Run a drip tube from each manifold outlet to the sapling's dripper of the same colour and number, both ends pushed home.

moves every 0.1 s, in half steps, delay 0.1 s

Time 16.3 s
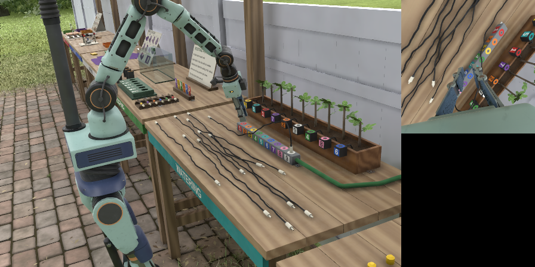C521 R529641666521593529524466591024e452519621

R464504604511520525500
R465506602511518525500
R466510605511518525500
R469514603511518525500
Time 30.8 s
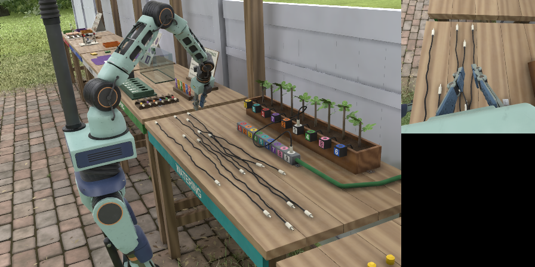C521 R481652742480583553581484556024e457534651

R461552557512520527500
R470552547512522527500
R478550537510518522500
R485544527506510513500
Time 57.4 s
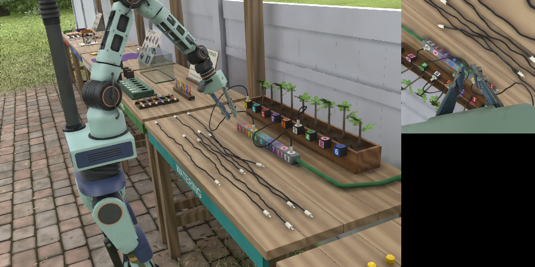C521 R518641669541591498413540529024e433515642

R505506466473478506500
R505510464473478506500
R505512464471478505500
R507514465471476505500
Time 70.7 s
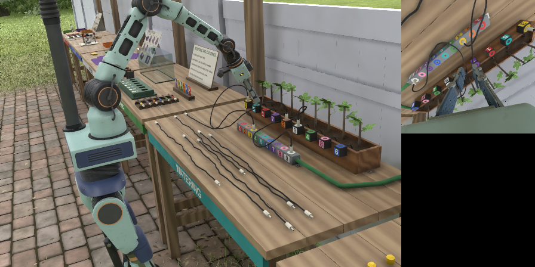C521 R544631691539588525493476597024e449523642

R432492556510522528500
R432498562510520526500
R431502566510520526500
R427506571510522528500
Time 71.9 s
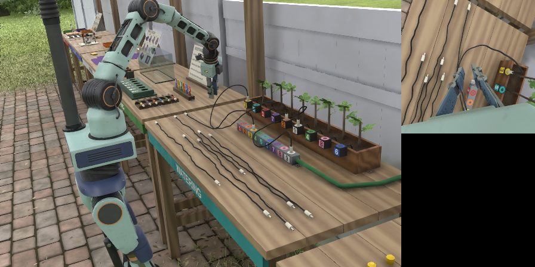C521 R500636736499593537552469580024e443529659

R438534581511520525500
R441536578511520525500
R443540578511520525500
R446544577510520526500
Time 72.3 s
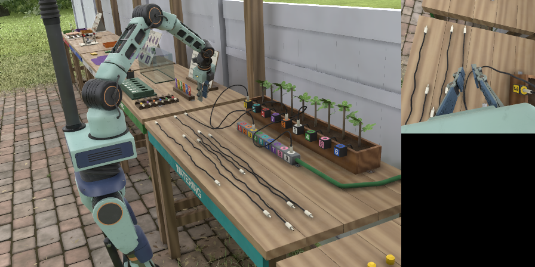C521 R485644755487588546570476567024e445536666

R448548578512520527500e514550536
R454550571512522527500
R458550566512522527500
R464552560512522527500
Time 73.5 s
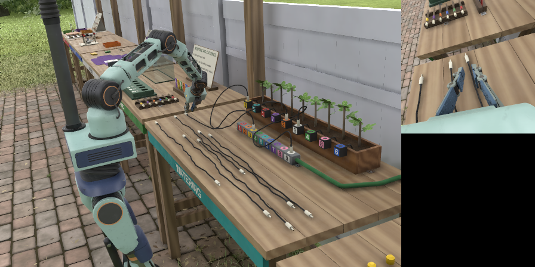C521 R467669783472571565592500539024e454563679

hold
R496504513500498500497
R488508530500496500500
R481516546500494500500
R479522552500492500500
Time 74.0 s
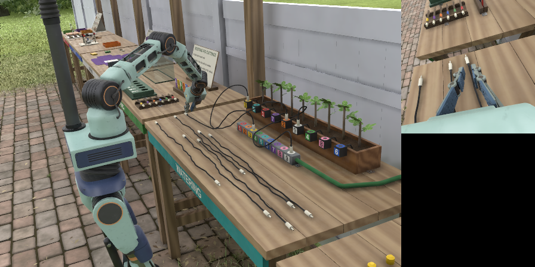C521 R467669785472571565591500540021e453565681

R482524543500494500500
R488524530
R493522517
R498520506
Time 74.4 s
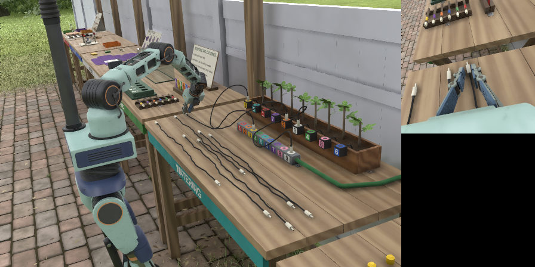C521 R462674796468571563589500545021e449576687

R501512503
hold
hold
R500500500500500500479
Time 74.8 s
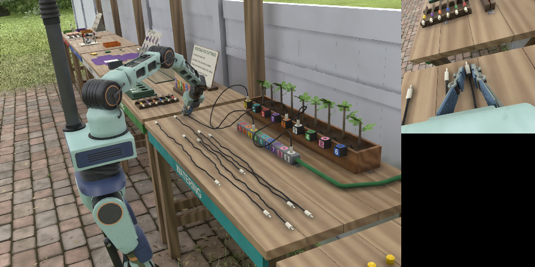C521 R462677796469571563590500545021e450579687

hold
hold
hold
hold
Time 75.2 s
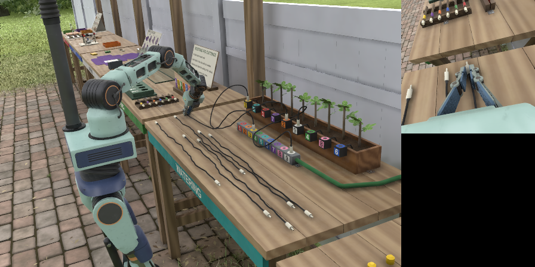C521 R462677796469571563590500545011e450579687

hold
hold
hold
R504488495500494494500
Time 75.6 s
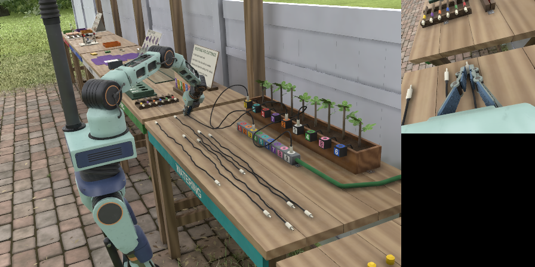C521 R462677796469571563590500545010e450579687

R510474489502490488500
R516458476502484482500
R521452467502480475500
R527448456503478470500
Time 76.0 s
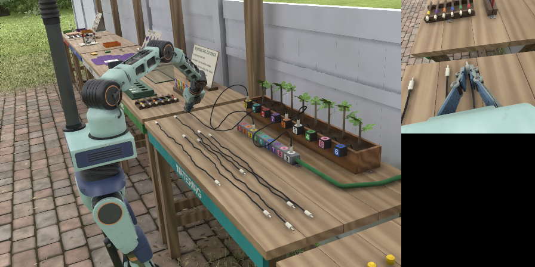C521 R465671793471573562585490552010e450573686

R527450448503478470500
R532448441502478469500
R535450436500480468500
R538450428498482468500
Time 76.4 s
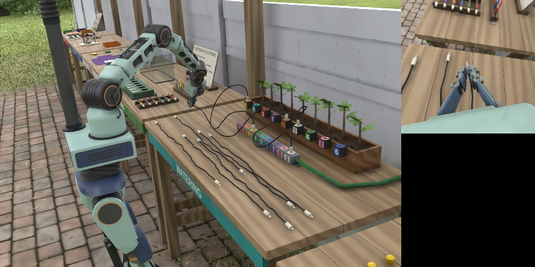C521 R471659781479578560570469564010e450556679

R542452423496484467500
R545456420496484467500
R545460418494484467500
R547466419492484466500
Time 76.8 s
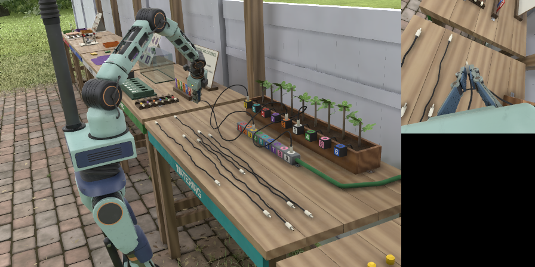C521 R480649764492582557553455572010e447540668

R547468419490484465500
R549474419490486465500
R548478423490486467500
R549482425488486467500
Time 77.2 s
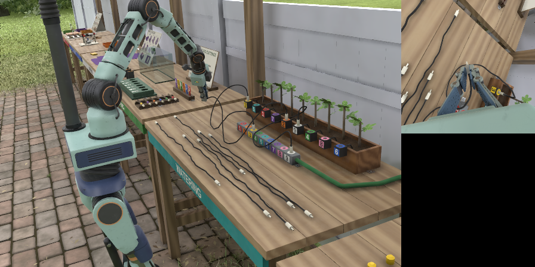C521 R491643747508585552531449580010e443528658

R548486429487488469500
R547492433485488468500
R548496436485488468500
R546498441485488468500
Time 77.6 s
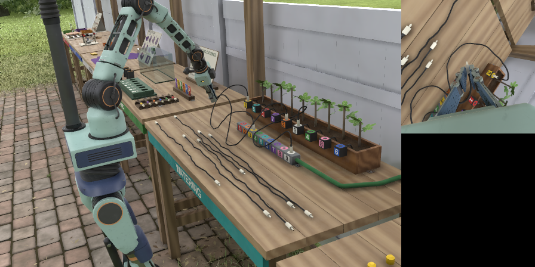C521 R500640733522586546513451586010e439522652

R546502443483486467500
R544506449483486469500
R544512453483488469500
R543516459483488469500
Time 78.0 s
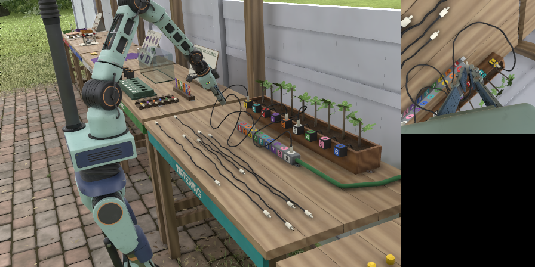C521 R511641720540583538491462592010e436520651

R542518461483486469500
R540522467483486469500
R538526472482486471500
R538530479480486470500
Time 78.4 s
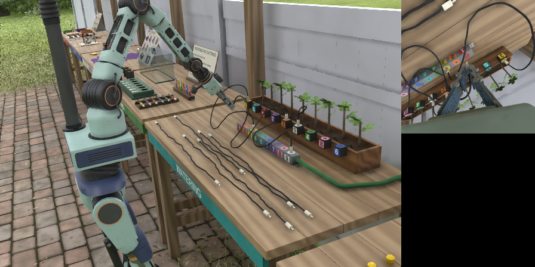C521 R520645712555577533474478594010e435523656

R539532483482486471500
R542542488485488476500e517546545
R547548492487490481500e530552539
R542544499493494489500e531546529
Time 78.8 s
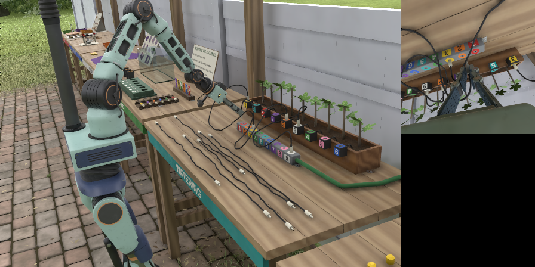C521 R527651709565570530463495593010e436531666

R530534503e528534517
R516518503e517518507
Re506506500
hold
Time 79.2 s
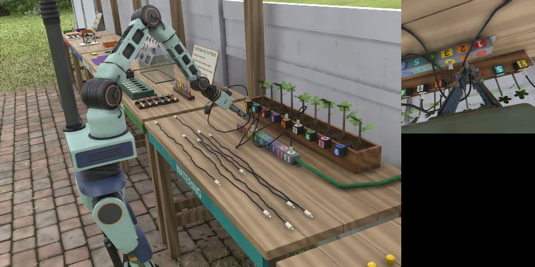C521 R535659709567568530460500592010e442538671

hold
hold
hold
hold
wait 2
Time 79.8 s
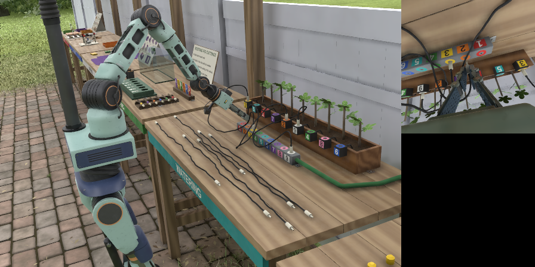C521 R534659709567568530460500592010e442538670

hold
hold
hold
hold
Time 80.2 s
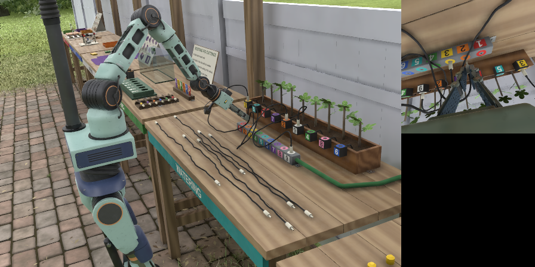C521 R534659709567568530460499592010e442538670

hold
hold
hold
hold
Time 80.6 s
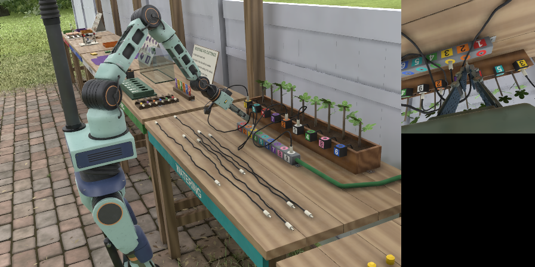C521 R534659709567568530460499592010e442538670

hold
hold
hold
hold
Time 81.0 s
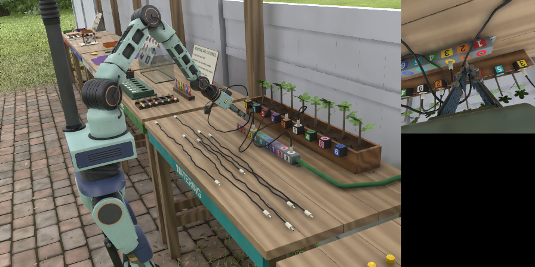C521 R534659709567568530460499592010e442538670

hold
R500510500499500497500
R500520500
R500522500499500497500
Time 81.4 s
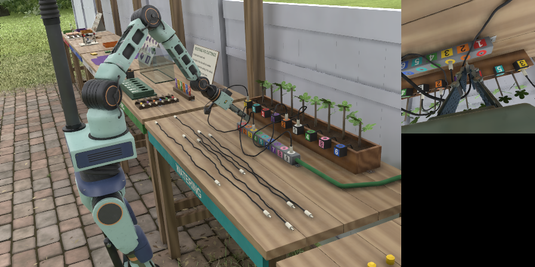C521 R534660709568568529460500592010e442539671

R499520497
R499516497499500502500
R498518499
R497522497497500503500
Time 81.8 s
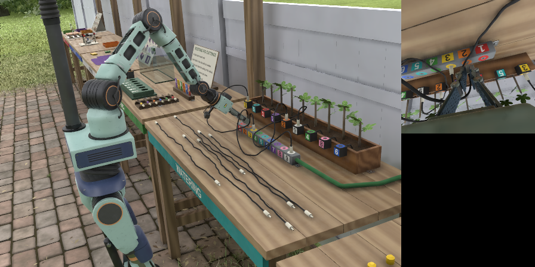C521 R534663709568567529460501592010e443542673

R495526496496500505500
R493528496496500507500
R493536496495500509500
R491540495493500510500
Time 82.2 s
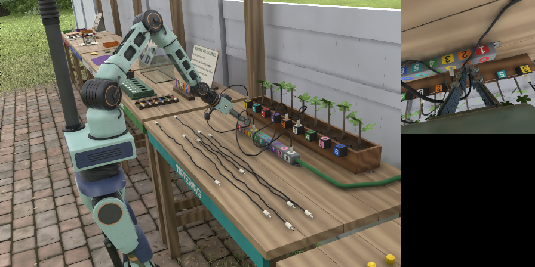C521 R534665709569567529460501592010e443543674

R492544493492500512500
R490546493492500512500
R488554492491500514500
hold
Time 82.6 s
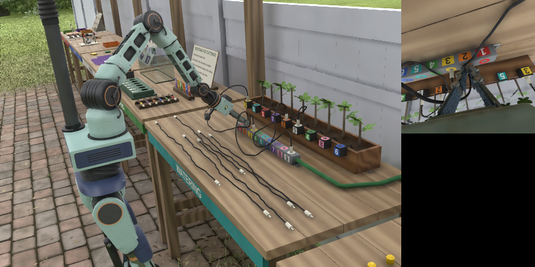C521 R534666709568568529460501592010e444544674

R490550493492500512500
R495528496496500507500
R500508500500500500500
R500502500502500501500
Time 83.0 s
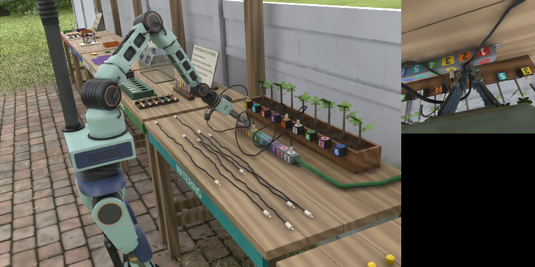C521 R534666709568567528460502592010e444544674

hold
hold
R502502501500500500514
hold
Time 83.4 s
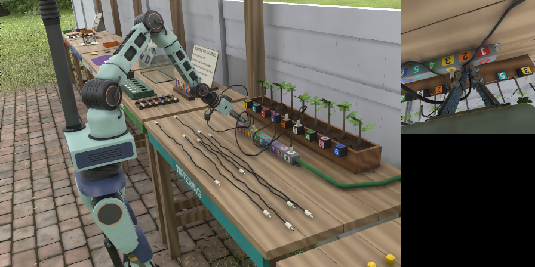C521 R534666709568567529460501592010e444544674

hold
hold
hold
hold
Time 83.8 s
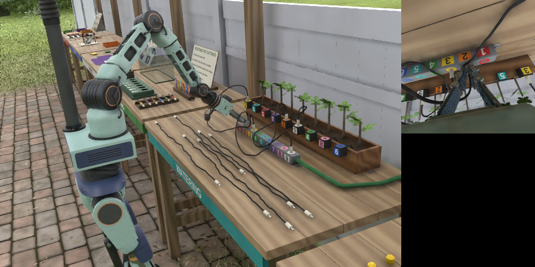C521 R534666709568567529460501592015e444544674

R499500497
R485488493
R471472486
R460456475497498501500
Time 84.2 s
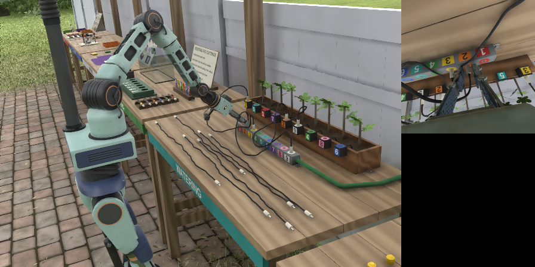C521 R533665709568567529460501592024e443542674

R454450466493496502500
R458452459484490505500
R469458454475482511500
R477464446473480512500
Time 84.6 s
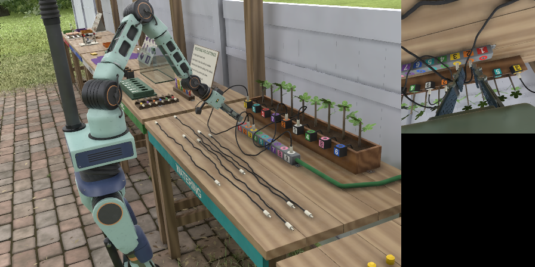C521 R524655702566570528457506590024e435531667

R484468438471480512500
R487472435471480512500
R494476427471480512500
R501480418471480512500
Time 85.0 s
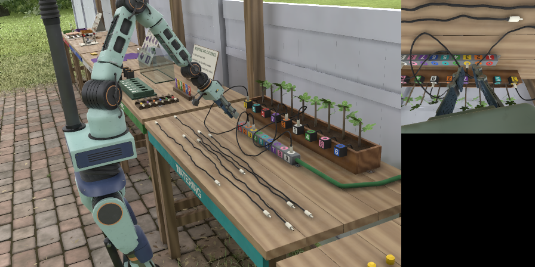C521 R520648689556580521442519580024e432521655

R504482415471480512500
R508482408471480512500
R514486406473480512500
R517490401473480512500
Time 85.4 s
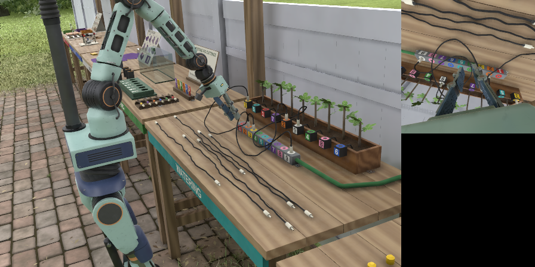C521 R521643670546588511429529564024e435515642

R522494398471480512500
R524496399474482510500
R525500397474482510500
R527502397475482511500
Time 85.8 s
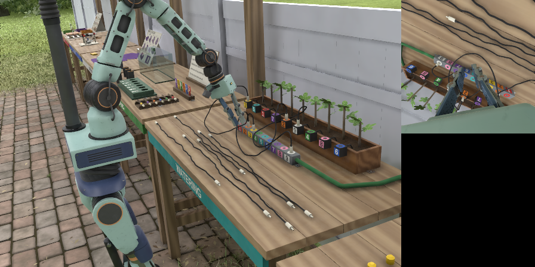C521 R525642648538593498418534546024e439514632

R529504398475484511500
R532504399476484509500
R532506399474484509500e533516496
R534510400476484509500e537520497
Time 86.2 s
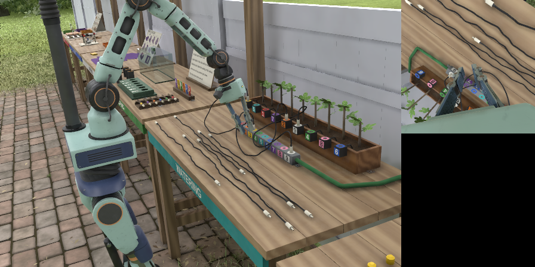C521 R531642626531594486410534529024e446516627

R534512402476484509500
R536514400477482507500
R536514402477482507500
R536516400474484509500
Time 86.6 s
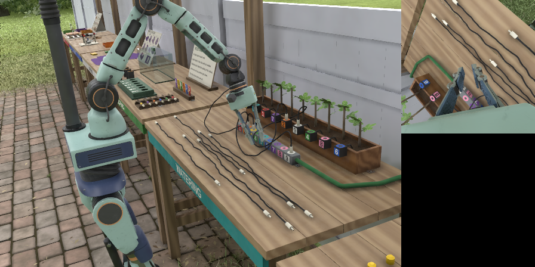C521 R539645604527592473406531511024e455521625

R538520401474484509500
R539524405476482509500
R537526405474482509500
R538530407474482508500
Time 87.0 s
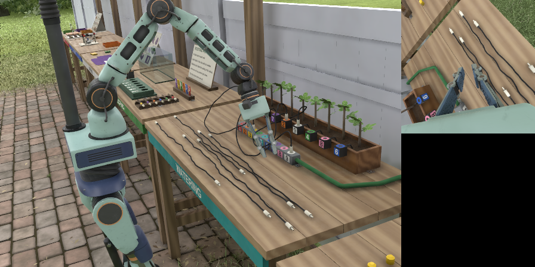C521 R547649583525588460403524493024e465529622

R539534412472480510500
R536538415472480510500
R533540424472478510500
R529544436472478510500
